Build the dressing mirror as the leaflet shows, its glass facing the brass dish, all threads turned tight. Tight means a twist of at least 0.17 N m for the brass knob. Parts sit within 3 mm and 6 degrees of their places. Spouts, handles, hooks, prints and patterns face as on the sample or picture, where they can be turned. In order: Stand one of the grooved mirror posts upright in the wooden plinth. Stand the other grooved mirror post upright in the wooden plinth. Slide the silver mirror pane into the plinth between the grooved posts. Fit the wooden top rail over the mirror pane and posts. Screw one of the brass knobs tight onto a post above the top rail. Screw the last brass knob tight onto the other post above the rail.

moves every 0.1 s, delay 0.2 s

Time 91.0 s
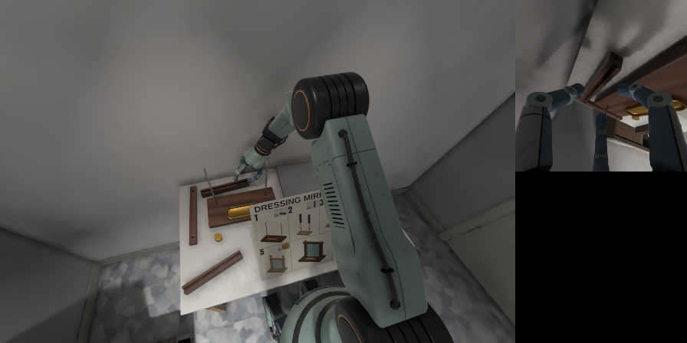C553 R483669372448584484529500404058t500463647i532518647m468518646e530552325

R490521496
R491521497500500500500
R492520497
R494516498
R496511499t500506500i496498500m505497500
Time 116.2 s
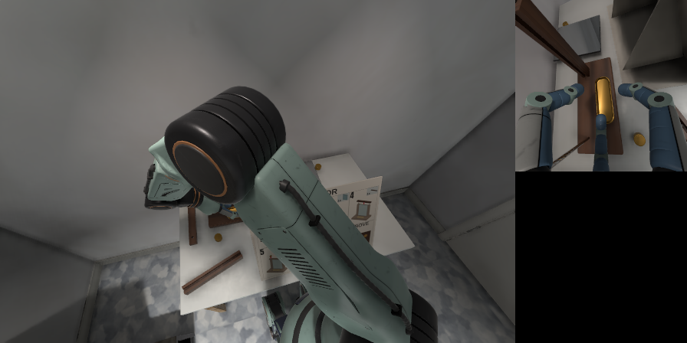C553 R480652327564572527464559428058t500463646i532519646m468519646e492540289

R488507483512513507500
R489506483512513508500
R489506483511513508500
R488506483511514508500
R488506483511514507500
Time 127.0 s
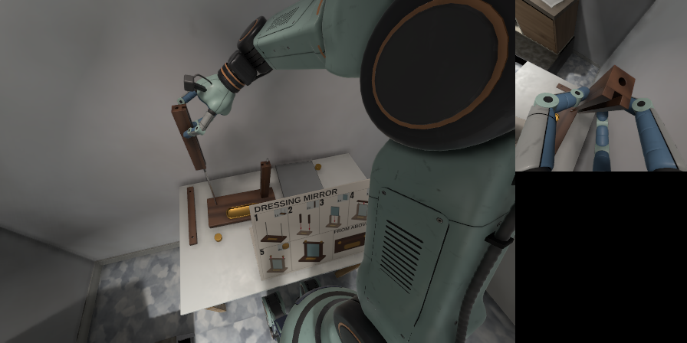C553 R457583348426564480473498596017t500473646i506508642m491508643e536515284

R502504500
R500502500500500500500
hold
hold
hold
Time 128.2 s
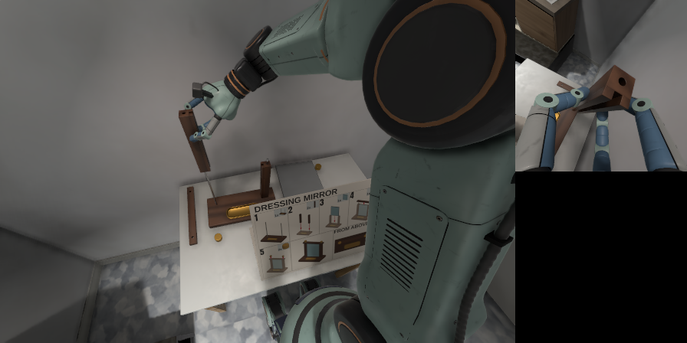C553 R458587348426564481473498596017t500473646i506508642m491508643e536515285

hold
hold
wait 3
R500504500
R501509500
R501516500
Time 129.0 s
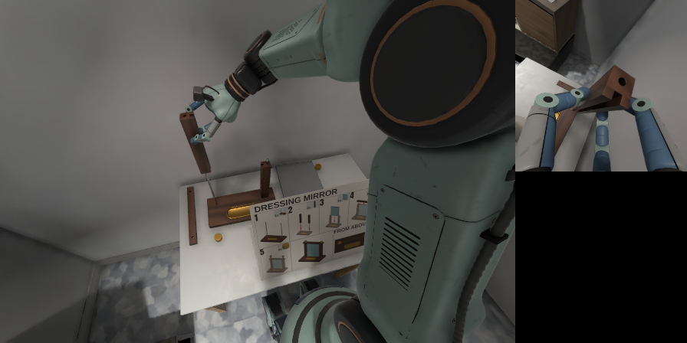C553 R458588348426564481473498596017t500473646i506508642m491508643e536516286

R501523501500500501500
R500532501
R500539500
R500541500
R500542500
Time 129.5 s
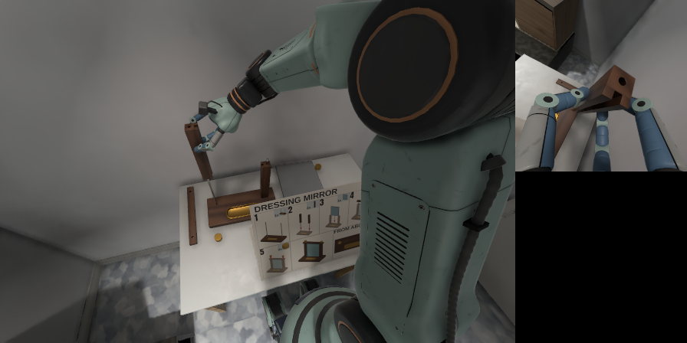C553 R458600348425564481473498596017t500473646i506508642m491508643e534519291

R500543500
R500542500
R500542500
R500542499
R500541500
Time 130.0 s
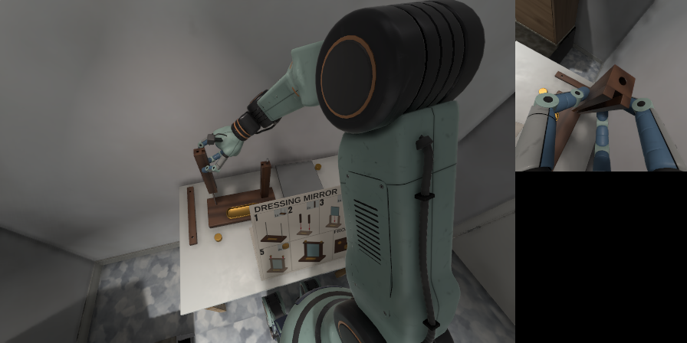C553 R458623348425563481473498596017t500473646i506508642m491508643e530527302

R500540500
R499532500
R500522499
R500512499
R499507500
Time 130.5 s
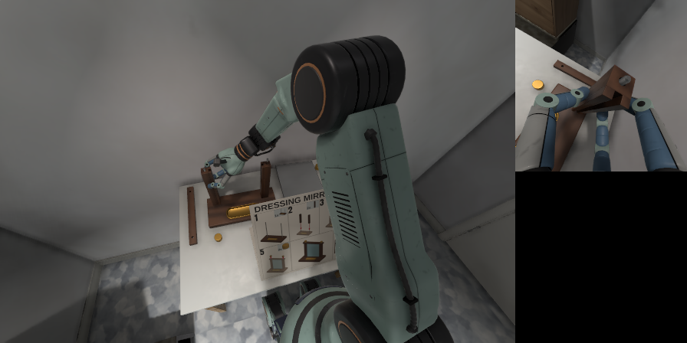C553 R458643348425563481474498596017t500473646i506508642m491508643e526536311

R500503500500500499500
hold
R499501500
hold
hold
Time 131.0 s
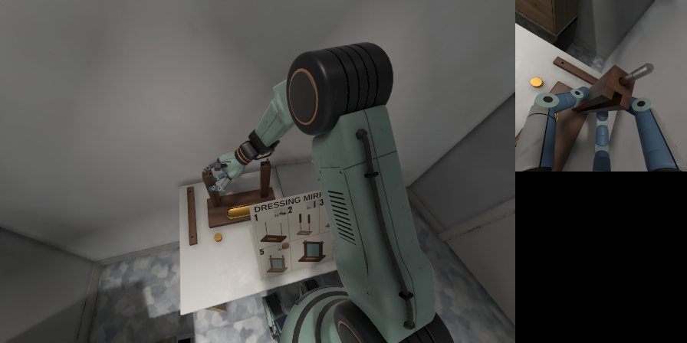C553 R458646348426564481474498596017t500473646i506508642m491508643e526537311

Rt500525488i497486495m504487495
Rt500509497i499496499m501496499
Rt500499500i501500500m499500500
Rt500497500i503501500m497501500
Rt500495500i505502500m495502500
Rt500494500i516506503m484507502
Rt500494500i518506504m484506503
Rt500500501i513504504m489505503
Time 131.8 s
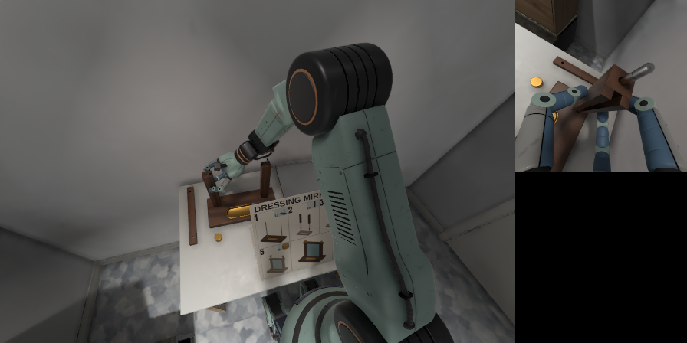C553 R458646348426564481474498596036t500466646i516513643m482512644e526537311

Rt500504500i507502502m495502502
Rt500505500
hold
Rm499500500
hold
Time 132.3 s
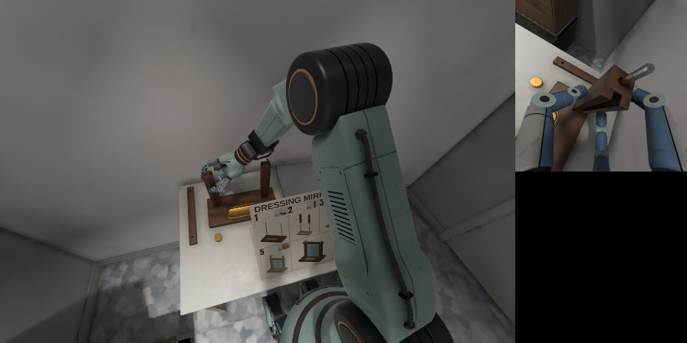C553 R458646348426564481474498596046t500469646i526516646m474516647e526537311

R501499500t500494500i506503500m494503500
R508494502t500482500i516509500m484509500
R516487504t500471500i525514500m475514500
R525478507501500499500t500465500i531518500m469518500
R533472510501500496500t500472500i527515500m473516500
R540474514502500490500m483510499
R546479518504500485500t500492499i508504499
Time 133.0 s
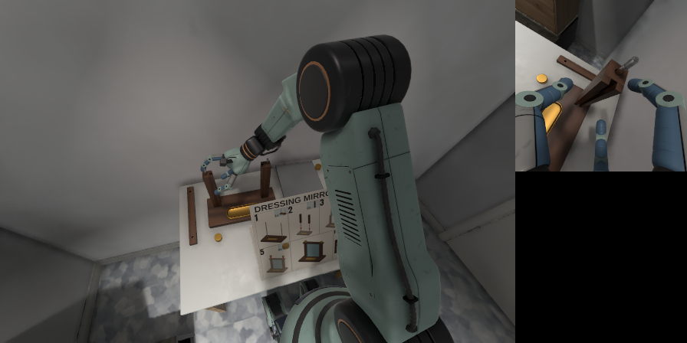C553 R466639351426565482474497596114t500434647i555532647m444532648e532531307

R549488518505499482500
R550497516505499481500t500499500
R551501515505499480500
R550504514504499480500
R549507513505499480500
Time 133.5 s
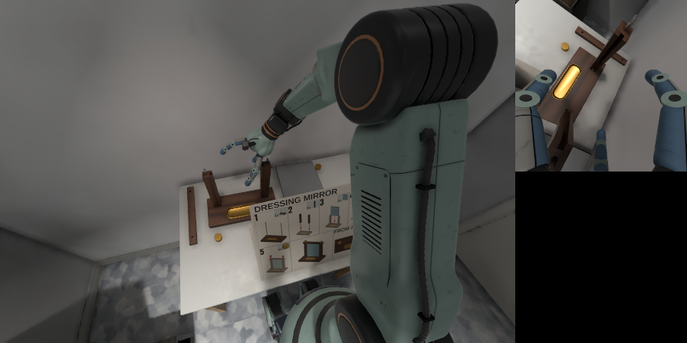C553 R492632359448585487472498596140t500422647i567539647m433539647e539524301

R550509513505500480500
R549513513505500480500
R547519514505499480500
R546526514505499481500
R543532513504499484500
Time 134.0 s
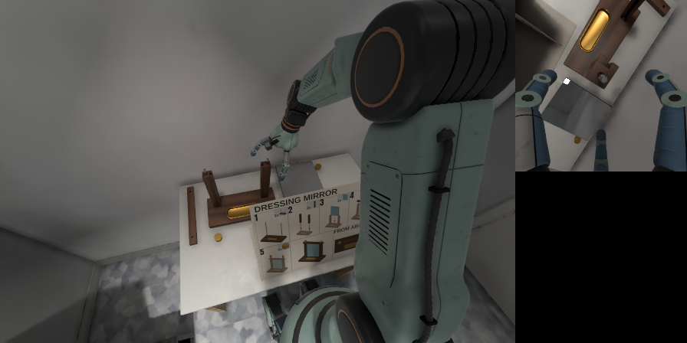C553 R520638366481598494471500596140t500422647i567539646m433539647e541524302

R539539512502499490500
R534543512501500496500
R528545511
R522542508
R515535505
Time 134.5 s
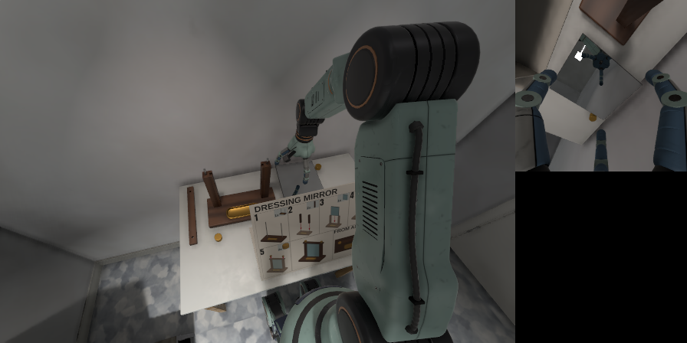C553 R543660374499600498470501595140t500422647i567539646m433539647e545535314

R507525502
R503514500
hold
R500500500
hold
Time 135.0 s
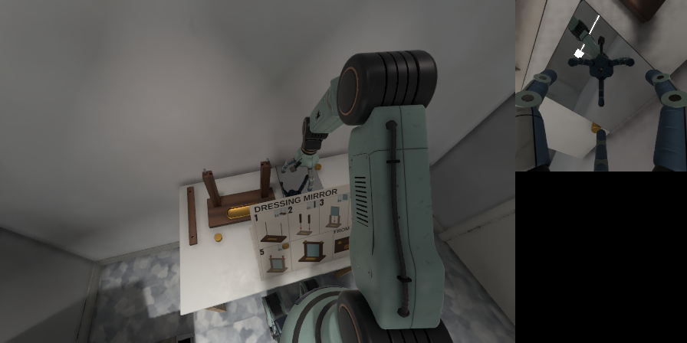C553 R547671375500600499470501595140t500422647i567539646m433539647e547542320

hold
hold
R500504500
R500509500
R500515501
R500520502
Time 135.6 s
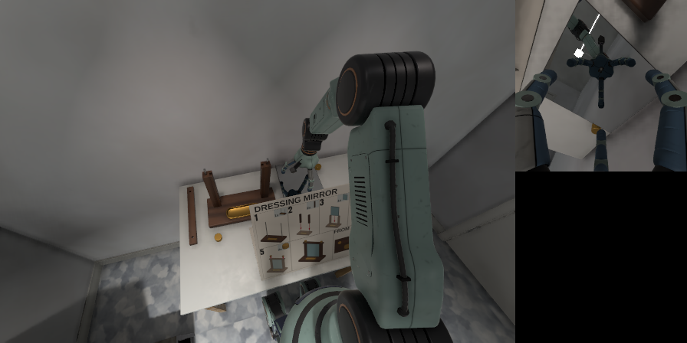C553 R547673375500600499470501595140t500422647i567539646m433539647e546543321

R500518501
R500513500500499500500
R502507500500495500500
R504504499500490500500
R505501498500486500500
